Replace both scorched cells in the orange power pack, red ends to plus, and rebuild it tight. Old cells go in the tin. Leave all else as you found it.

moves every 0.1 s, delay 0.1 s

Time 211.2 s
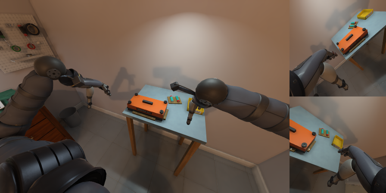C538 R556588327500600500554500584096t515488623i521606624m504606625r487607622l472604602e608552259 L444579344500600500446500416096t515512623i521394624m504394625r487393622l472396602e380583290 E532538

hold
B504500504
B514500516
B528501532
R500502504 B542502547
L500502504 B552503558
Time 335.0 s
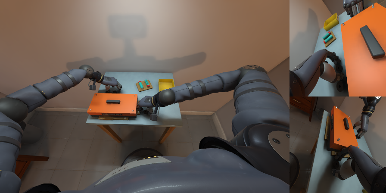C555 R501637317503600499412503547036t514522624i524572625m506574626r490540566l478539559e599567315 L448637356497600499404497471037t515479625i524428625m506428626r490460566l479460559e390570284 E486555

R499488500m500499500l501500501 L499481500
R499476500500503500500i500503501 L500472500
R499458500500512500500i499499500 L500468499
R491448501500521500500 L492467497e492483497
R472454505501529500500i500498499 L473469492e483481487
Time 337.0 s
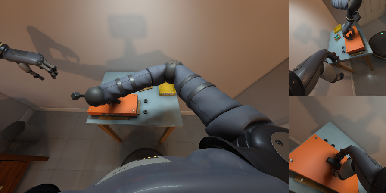C555 R454622326500600500505500600035t514522624i524572625m506572626r490540566l479539560e530568326 L382584339500600500404500470037t515479625i524428625m506428626r490460566l478461560e369548259 E486555

hold
Rt501502500i500497500m500497500
Rt501504500i500495500m500494500
Ri500495500 L500500500
Rt500504500i500495500m500494500
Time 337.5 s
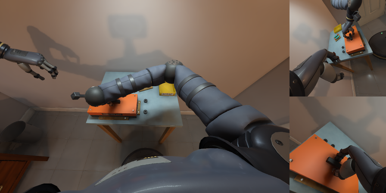C555 R454622326500600500505500600028t515525624i524568626m506567626r490540566l479539560e530568326 L382584339500600500404500470037t515479625i524428625m506428626r490460566l478461560e369548259 E486555

Rt500503500i500495500m500494500
Rt500503500i500494500m500494500
Rt500504501i500494500m500494500
Rt500504500i500494500m500499499
Rt500505500i500499500
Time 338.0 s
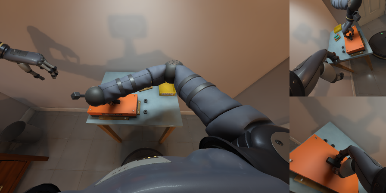C555 R454621326500600500505500600016t515529625i524560626m506561626r490540566l479539560e530568326 L382584339500600500404500470037t515479625i524428625m506428626r490460566l478461560e369548259 E486555

Rt500503499i500497499m500497499
Rt500509498i499494498m500493498r500500499l500500499
Rt501514496i498491497m499490497r500500497l500500497
Rt501518494i498490496m499490496
Rm499491496r500500497l501500497
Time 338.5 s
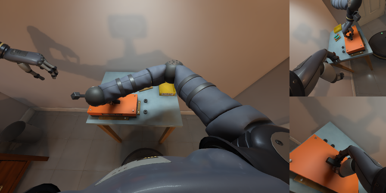C555 R454622326500600500505500600013t515531624i524559625m506559625r490540564l479539557e529568326 L382584339500600500404500470037t515479625i524428625m506428626r490460566l478461560e369548259 E486555

Rr500500497
Rr500500497l501501498
Rr500500497l500500498
hold
R500490499r500501497l500500498
R500478500
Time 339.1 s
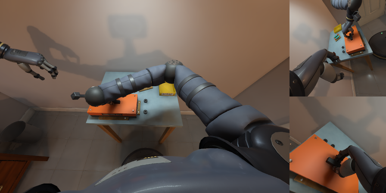C555 R454621326500600500505500600013t515531624i524559625m506559625r491540559l479540554e529568326 L382584339500600500404500470037t515479625i524428625m506428626r490460566l478461560e369548259 E486555

R500469500e501480504
R500468501r499501498l500501499e501477504
R497472513e501478503
R495478531
R493486547r500502499l500501499
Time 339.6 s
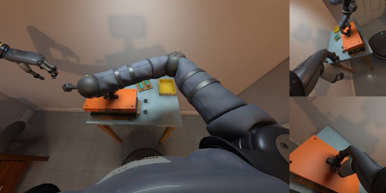C555 R453607331500600500505500600013t515531624i524559625m506559625r490541556l479541552e530558328 L382584339500600500404500470037t515479625i524428625m506428626r490460566l478461560e369548260 E486555

R491495556
R490498559
R490499559e492496498
R490500558e488497496
R490503557e481498494
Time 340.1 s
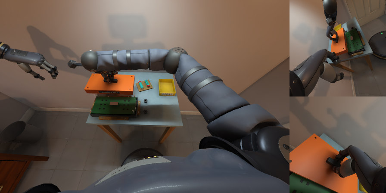C555 R449606361501600499505501600013t515531624i524559625m506559625r490543556l478542551e527556327 L382584339500600500404500470037t515479625i524428625m506428626r490460566l478461560e369548259 E486555

R492519547
R495536533
R497542517
R499535506
R500521500
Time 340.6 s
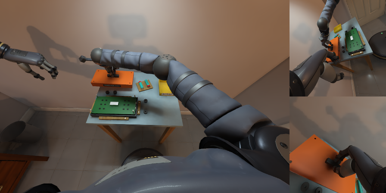C555 R446620379501600499505501600013t515531624i524559625m506559625r490543556l478542551e519564323 L382584339500600500404500470037t515479625i524428625m506428626r490460566l478461560e369548259 E486555

R500508499
hold
hold
R500502500500501497500
R500504500500501494500
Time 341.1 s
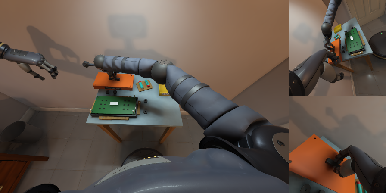C555 R446624379501600500505500600013t515531624i524559625m506559625r490543556l478542551e518565322 L382584339500600500404500470037t515479625i524428625m506428626r490460566l478461560e369548259 E486555

R499506499
R500506499500500498500
hold
R501500500
hold
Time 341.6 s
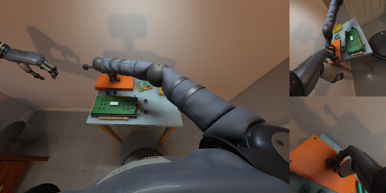C555 R446627379506600499506500600013t515531624i524559625m506559625r490543556l478542551e514567320 L382584339500600500404500470037t515479625i524428625m506428626r490460566l478461560e369548259 E486555

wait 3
R500499500t501509498i499496499m500496499
Rt499500500i500499500m500499500
Rt500499500i500501500m500501500
R500499499t500498500i500503500m500503500
R500497499t500497500i500504500m500504500
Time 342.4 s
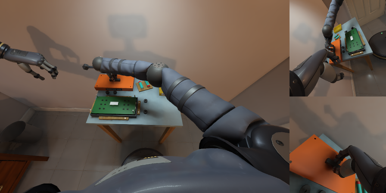C555 R446627379506600499506500600017t514529625i524561625m506561626r490543556l478542551e514566320 L382584339500600500404500470037t515479625i524428625m506428626r490460566l478461560e369548259 E486555

R501495500t500493500i500509500m500509500r500499502l500499501
R501489500t500492500i500511500m500511500r500496503l501497503
R501483497r500499505l501498505
R503476483500500501500r500499504e515484511
R506474467t501499500l500500502
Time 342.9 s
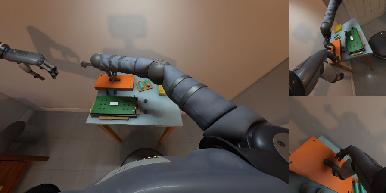C555 R446619376506600500506500600037t514520625i524573625m506573626r490541561l479539555e518562322 L382584339500600500404500470037t515479625i524428625m506428626r490460566l478461560e369548259 E486555

R510483452500500502500m500500499r500501504l500500502
R511494442r500501504
R512499438499500501500r500500502l500500502e519504506
R511501438499499501500r500499501e513502504
R511503438499499501500r500499501l500500502
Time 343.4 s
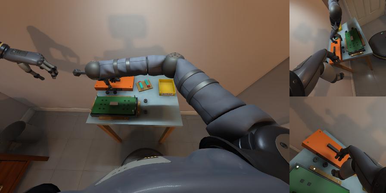C555 R451615347502600500505500600038t515520625i524573625m506573625r490541565l478539558e529561327 L382584339500600500404500470037t515479625i524428625m506428626r490460566l478461560e369548259 E486555

R511506441499500501500
R508516454499500501500r500500501l501500501
R505527471499500501500
R503529486e498515496
R501524495e499510497
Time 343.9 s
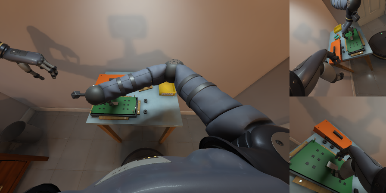C555 R454624327500600500505500600038t515520625i524573625m506573625r490540566l479539559e530569326 L382584339500600500404500470037t515479625i524428625m506428626r490460566l478461560e369548260 E486555

R500514499500500500500e498505498
hold
hold
hold
Rt500505500i500496500m500496500
Rt500506500i500495500
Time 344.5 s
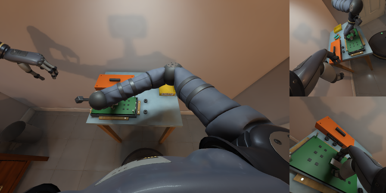C555 R454628326500600500505500600038t515520625i524573625m506573625r490540566l479539560e529570325 L382584339500600500404500470037t515479625i524428625m506428626r490460566l478461560e369548259 E486555

Rt500506500i500495500m500496500
Rt500505500i500495500m500496500
Rt500505500i500495500m500496500
Rt500505500i500495500m500496500
Rt500505500i500494500m500496500
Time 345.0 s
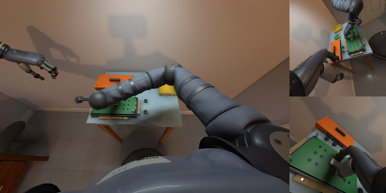C555 R454628326500600500505500600021t515529625i524565626m506566625r490540566l479539560e529570325 L382584339500600500404500470037t515479625i524428625m506428626r490460566l478461560e369548259 E486555

Rt500500499i500499499m500496500
Rt500503499i500498499m501500500
Rt500509498i499496499m500499499r500500499l500500499
Rt501515496i499493498m500496498r500500497l500500497
Rt501517495i498491497m499494497
Rr500500497l501500497
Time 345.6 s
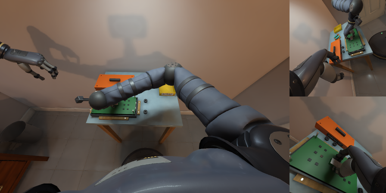C555 R454628326500600500505500600018t515531624i524563625m506564625r490540564l479539558e529570325 L382584339500600500404500470037t515479625i524428625m506428626r490460566l478461560e369548259 E486555

Ri499491498r500500497
Rr500500497l501501498
Rr500500497l500500498
hold
R500497500r500501497l500500498
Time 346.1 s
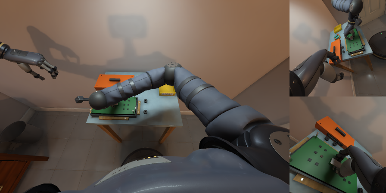C555 R454628326500600500505500600017t515531624i524563626m506563625r491540559l479539554e529570325 L382584339500600500404500470037t515479625i524428625m506428626r490460566l478461560e369548259 E486555

R500486500
R500473500
R500466500r499501499l500501499
R504466500500498500500e504472506
R519474497500487500500e524466511
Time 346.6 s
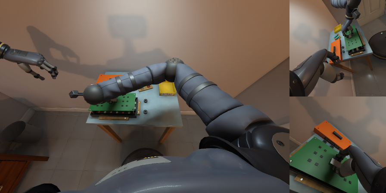C555 R455615326500600500504500600017t515531624i524563626m506564625r490542557l479541552e530563327 L382584339500600500404500470037t515479625i524428625m506428626r490460566l478461560e369548259 E486555

R537482494500476500500m500494498r500501499l500501499e552475514
R553491491500469500500e573487511
R560497490500467500500e584498503
R561500489499467500500t503515496e592500493
R560500489499467500500e596495481
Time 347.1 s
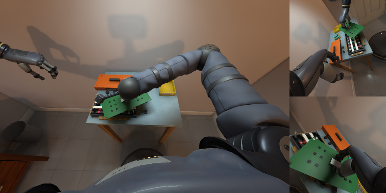C555 R481610321500600500451500587017t515531624i524563626m506564625r490542556l478542551e568556329 L382584339500600500404500470037t515479625i524428625m506428626r490460566l478461560e368548259 E486555

R560499489500466499500
R559499489500467499500
R555500490499469500500
R551500492499472500500
R545507493499473500500
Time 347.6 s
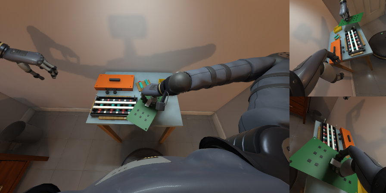C555 R511610315500600500411500545017t515531625i524563626m506564625r490542556l478542551e613552305 L382584339500600500404500470037t515479625i524428625m506428626r490460566l478461560e368548259 E486555

R537519494499472500500
R530528496500472500500
R518532499500477500500e506503492
R507531500500484500500
R501519500
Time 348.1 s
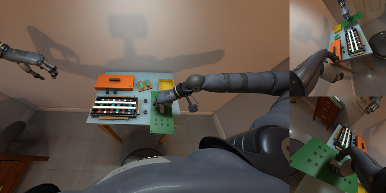C555 R524624313500600500400500504017t515531625i524563626m506564625r490542556l478542551e622554293 L382584339500600500404500470037t515479625i524428625m506428626r490460566l478461560e368548259 E486555

R500506500500497499500
hold
hold
hold
R500500500
R500505499500501501500
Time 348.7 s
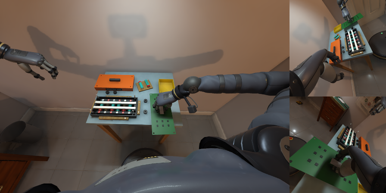C555 R524626313500600500400500501017t515531625i524563626m506564625r490542556l478542551e621554294 L382584339500600500404500470037t515479625i524428625m506428626r490460566l478461560e368548259 E486555

R500515499498502501500
R500520500498502501500
R500518500
R501515500
R500514500
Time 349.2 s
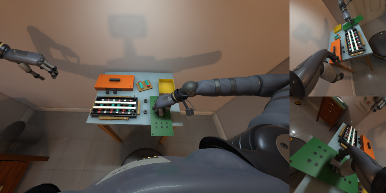C555 R524634313499600498400499503017t515531625i524563626m506564625r490542556l478542551e620557296 L382584339500600500404500470037t515479625i524428625m506428626r490460566l478461560e368548259 E486555

R500510499
R500504499
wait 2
Rt501508498i499495498m500497499
Rt501500500i500499500m500499500
Rt500499500i500502500m500502500
R500499500t500498500i500503500m500503500
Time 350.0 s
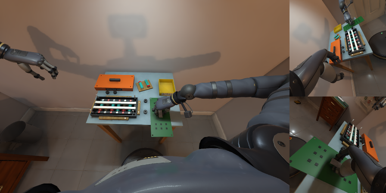C555 R524638313499600498400499503020t515529625i525564626m506564625r490542556l478542551e620558296 L382584339500600500404500470037t515479625i524428625m506428626r490460566l478461560e369548259 E486555

R500498500t500498500i500503500m500503500
R500495500m500501500
R500489500m500499500r500499502l500499502
R499480500500502500500r500499504l500499503
R497464501500510500500i499500499r500497505l501497504
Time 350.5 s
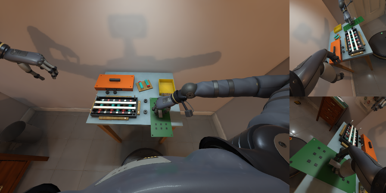C555 R524633313499600498400499504024t515528625i525567626m506566625r490541558l478541553e621557295 L382584339500600500404500470037t515479625i524428625m506428626r490460566l478461560e368548259 E486555

R493453502500518500500r500499506l501499505
R480461504500522499500
R467477507500524499500r500501503l500500503
R458486511500527500500r500500502
R449493513500529500500i500499500r500500502l500500502
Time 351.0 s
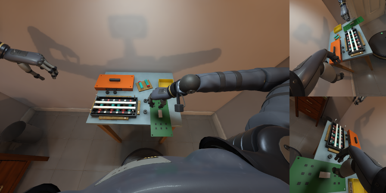C555 R512616316499600499410500544024t515527625i524567625m506566625r490540565l478539558e614555304 L382584339500600500404500470037t515479625i524428625m506428626r490460566l478461560e368548260 E486555

R441498514500531500500e427513557
R437499515500532500500e414512552
R436499515501533500500e408512541
R436501515501533500500e404513527
R436502514500533500500e405512514
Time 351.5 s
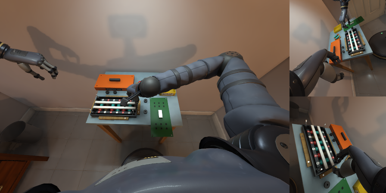C555 R479615325499600500449500586023t515527625i524566625m506566625r490540566l478539560e569561329 L382584339500600500404500470037t515479625i524428625m506428626r490460566l478461560e369548259 E486555

R438507514500534499500e407513502
R444514513500534499500e416515492
R461527508500529499500e439520487
R480535504500521500500e464523487
R495534502500511500500e484520491
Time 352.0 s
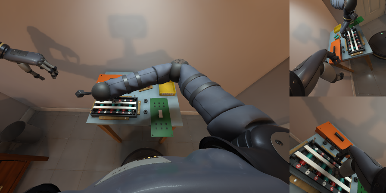C555 R455625331500600500501500600023t515527625i524566625m506566625r490540566l478539560e533571326 L382584339500600500404500470037t515479625i524428625m506428626r490460566l478461560e369548260 E486555

R501525501e496513495
R502514500
hold
hold
hold
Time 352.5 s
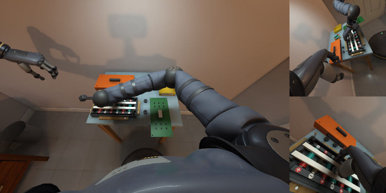C555 R454632331500600500504500600023t515527625i524566625m506566625r490540566l478539560e531575325 L382584339500600500404500470037t515479625i524428625m506428626r490460566l478461560e369548259 E486555

Rt500507499i500496500m500496500
hold
Ri500496500m500495500
Rt500504500i500496500m500495500
Rt500498500i500496500m500495500
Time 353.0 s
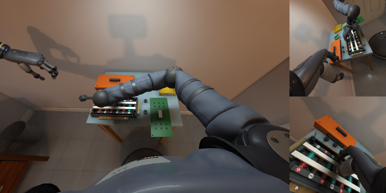C555 R454632331500600500504500600012t515533624i524561625m506560625r490540566l478539560e531575325 L382584339500600500404500470037t515479625i524428625m506428626r490460566l478461560e369548259 E486555

Ri500496500m500501500
Rt500505499i500500499m500499499
R500500500t501510498i499498499m500497498r500500498l501500498
Rt501513497i499496499m500495498r500500497
Rt501510497i499494498m499494498r500500497l501500497
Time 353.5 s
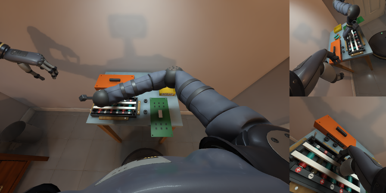C555 R454632331500600500504500600010t515534624i523560625m507560625r490541564l479539558e531575325 L382584339500600500404500470037t515479625i524428625m506428626r490460566l478461560e369548259 E486555

Rt501510497i499494498r500500497
Rr500500497l501500498
Rr500500497l500500498
Rr500500497l500500498
hold
R500497500r500501497l500501498
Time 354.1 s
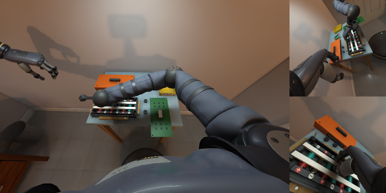C555 R454632331500600500504500600010t515534624i523559625m506559625r490540560l479539554e531575325 L382584339500600500404500470037t515479625i524428625m506428626r490460566l478461560e369548259 E486555

R500487500
R500475502
R499463508t500511497r499501499l500501498
R498458519e501475506
R495469538e500477505
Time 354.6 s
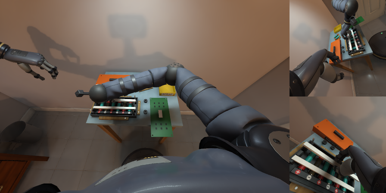C555 R454620333500600500504500600010t515534624i523559625m506559625r490542557l478541552e532567327 L382584339500600500404500470037t515479625i524428625m506428626r490460566l478461560e369548259 E486555

R492485554r500501499e500485503
R491495562e497490501
R491499564
R491500563
R492501561
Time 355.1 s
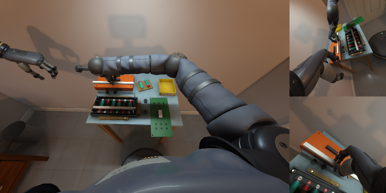C555 R450613363500600499504501600010t515534624i523559625m506559625r490543556l478541551e528561327 L382584339500600500404500470037t515479625i524428625m506428626r490460566l478461560e369548259 E486555

R492505555
R492510549
R494517537
R497526523
R499525511
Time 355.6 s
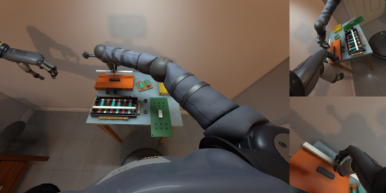C555 R447618389500600499504501600010t515534624i523559625m506559625r490543556l478541551e513564320 L382584339500600500404500470037t515479625i524428625m506428626r490460566l478461560e369548259 E486555

R500514503
R500504500
hold
hold
R498505499500500499500
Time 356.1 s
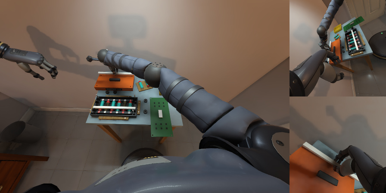C555 R447623391500600499504501600010t515534624i523559625m506559625r490543556l478541551e512566319 L382584339500600500404500470037t515479625i524428625m506428626r490460566l478461560e369548259 E486555

R498510499500500498500
R498513499
R500513500
R500508499
hold
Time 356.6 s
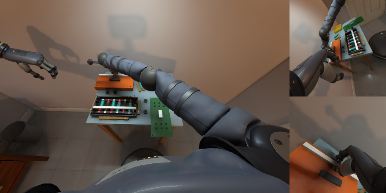C555 R446629391502600499504501600010t515534624i523559625m506559625r490543556l478541551e507568315 L382584339500600500404500470037t515479625i524428625m506428626r490460566l478461560e369548260 E486555

R500501500
hold
hold
Rt501508498i500497499m500495498
R500500500t500503499i500499499m500498499
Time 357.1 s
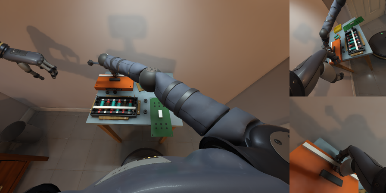C555 R446629391502600499504500600010t514534624i523559625m506559625r490543556l478541551e507568315 L382584339500600500404500470037t515479625i524428625m506428626r490460566l478461560e369548260 E486555

Rt500499500i500501500m500501500
R500500500t500498500i500502500m500502500
R500498500t500496500i500503500m500503500
R501495500t500495500i500504500m500504500
R501489500t500495500i500504500m500505500r500500503l500500503
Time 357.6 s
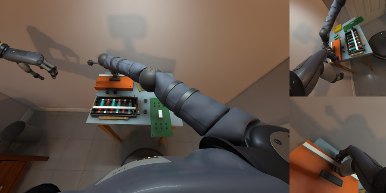C555 R446629390502600499504501600016t514531624i523562625m506562625r490543556l478541551e507568316 L382584339500600500404500470037t515479625i524428625m506428626r490460566l478461560e369548260 E486555

R501482498m500503500r500499504l500499503e509489509
R501476489t501499500r500498507l501498506
R503471479l500499503
R505474469r500501503l500500503
R506485456r500500502l500500502
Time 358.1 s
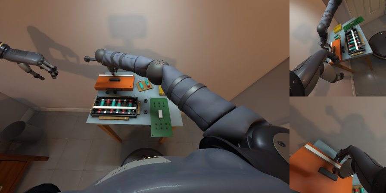C555 R447617384502600500504500600023t515527624i524565625m506566625r490541563l478540556e519562323 L382584339500600500404500470037t515479625i524428625m506428626r490460566l478461560e369548259 E486555

R507495444r500500502e528501511
R508499437500500500500l501500501e524502508
R508500434r500499501l501500501e516503505
R508501432499501500500e509505502
R508501432e504506500
